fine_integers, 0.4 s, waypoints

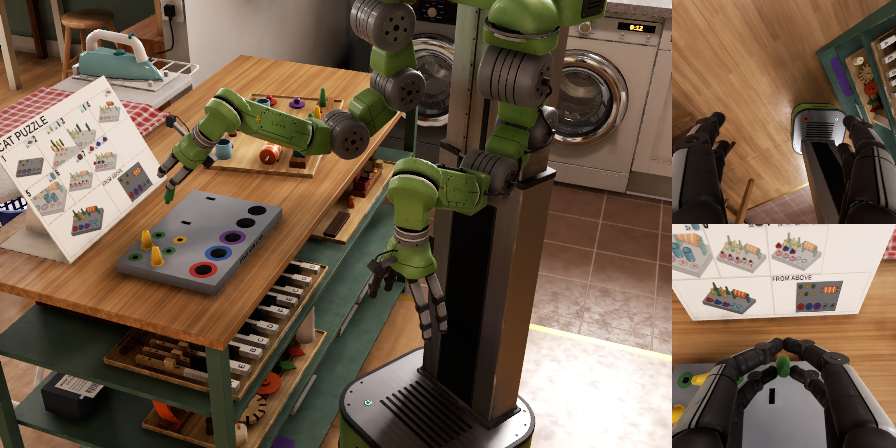R 547 -384 126, 35 -54 -77, -84 -54 0, 0, tips 18 -7 146, 18 6 146, -18 13 146, -18 -15 146. L 424 310 127, 0 0 -100, 0 -100 0, 126, tips 18 74 147, 18 -74 147, -18 -74 147, -18 74 147. Base. Camera 1209 1157 1016, -51 -68 -53, -81 59 1
54667,-38351,12598,23545,-12817,8614,0,1842,-720,14574,1842,576,14633,-1842,1290,14618,-1842,-1512,14630,42385,30996,12693,-31405,7,19,12610,1842,7400,14657,1842,-7408,14653,-1842,-7408,14653,-1842,7407,14654,0,0,0

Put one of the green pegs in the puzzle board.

55020,-37741,12935,23890,-12583,8414,0,1842,-420,14464,1842,264,14440,-1842,931,14497,-1842,-1106,14459,42427,31007,12670,-31404,8,3,12610,1842,7400,14657,1842,-7408,14653,-1842,-7408,14653,-1842,7407,14654,3,-14,2
